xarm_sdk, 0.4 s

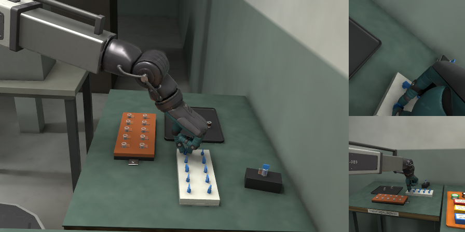R 699 -313 36, -9 3 -100, 94 -32 -9, 0, tips 21 40 122, 21 58 122, 6 29 74, -7 27 66, -18 29 66. Base. Camera 449 -970 495, 27 84 -46, 96 -28 7
arm.set_servo_cartesian([699.4, -313.4, 35.8, -174.8, 0.0, 71.1])
arm.set_gripper_position(0)
arm.move_thumb(21.0, 39.5, 122.2)
arm.move_index(21.4, 57.8, 121.7)
arm.move_middle(5.5, 28.6, 74.0)
arm.move_ring(-7.5, 26.6, 66.2)
arm.move_little(-18.4, 28.8, 66.1)
base.move(0.0, 0.0, 0.0)

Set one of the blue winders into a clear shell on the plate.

arm.set_servo_cartesian([699.9, -313.5, 38.9, -174.8, 0.0, 71.1])
arm.set_gripper_position(1)
arm.move_thumb(21.0, 38.6, 122.3)
arm.move_index(21.4, 53.8, 120.3)
arm.move_middle(5.5, 28.5, 73.9)
arm.move_ring(-8.0, 26.5, 67.4)
arm.move_little(-16.2, 29.1, 64.5)
base.move(-0.1, 0.0, 0.0)
